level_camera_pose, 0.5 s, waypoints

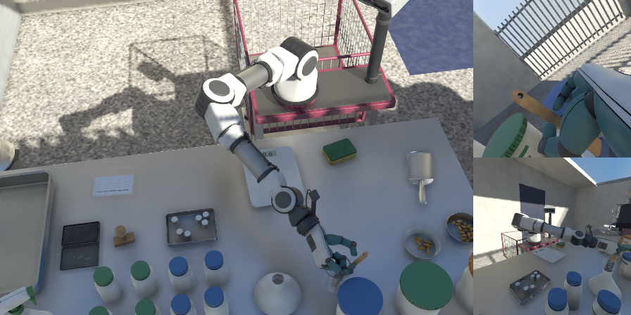R 243 1209 613, 93 28 -25, -26 1 -96, 12, tips 18 28 106, 18 66 108, 6 44 68, -10 41 61. Camera 2253, -4 78 62, 100 5 0
R561802403593528475474501404012t500500500i500500500m500500500r500500500

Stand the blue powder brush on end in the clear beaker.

R551797406592530475474500404040t494481511i497520511m500499505r500500504
